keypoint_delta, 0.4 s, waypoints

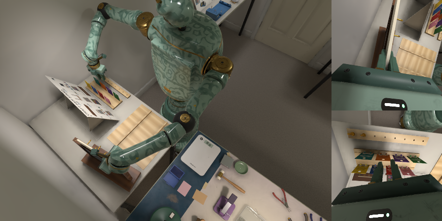R -438 1024 847, 5 100 -1, 93 -5 -36, 22. L -279 881 257, -52 81 29, 49 0 87, 8. Base. Camera 1156, 0 87 50, 100 0 0

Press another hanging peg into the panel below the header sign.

R470534559510492552510495552 L499511499498500494505501507 B500500500
